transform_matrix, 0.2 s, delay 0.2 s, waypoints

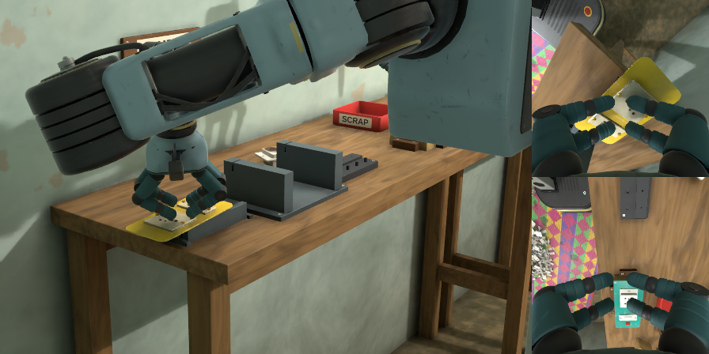R 394 -432 144, 0 0 -100, 100 0 0, 14, tips 19 -15 109, 19 15 109, -19 15 109, -19 -15 110. L 434 133 34, 8 -15 -99, 73 68 -5, 12, tips 19 15 109, 19 -14 109, -19 -14 109, -19 14 109. Base. Camera -313 898 434, 59 -75 -31, -79 -62 0
right matrix: -0.001 1.000 0.001 0.394 1.000 0.001 -0.003 -0.432 -0.003 0.001 -1.000 0.144; gripper: 0.014; thumb: 0.019 -0.015 0.109; index: 0.019 0.015 0.109; middle: -0.019 0.015 0.109; ring: -0.019 -0.015 0.110
left matrix: -0.677 0.731 0.077 0.434 0.717 0.680 -0.153 0.133 -0.165 -0.048 -0.985 0.034; gripper: 0.012; thumb: 0.019 0.015 0.109; index: 0.019 -0.014 0.109; middle: -0.019 -0.014 0.109; ring: -0.019 0.014 0.109
base: 0.000 0.000 0.000

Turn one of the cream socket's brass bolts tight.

right matrix: -0.003 1.000 0.001 0.393 1.000 0.003 0.000 -0.433 0.000 0.001 -1.000 0.144; gripper: 0.013; middle: -0.019 0.016 0.109
left matrix: -0.972 -0.209 0.111 0.441 -0.216 0.975 -0.051 0.152 -0.097 -0.074 -0.993 0.031; middle: -0.019 -0.014 0.108
base: -0.001 0.000 0.000
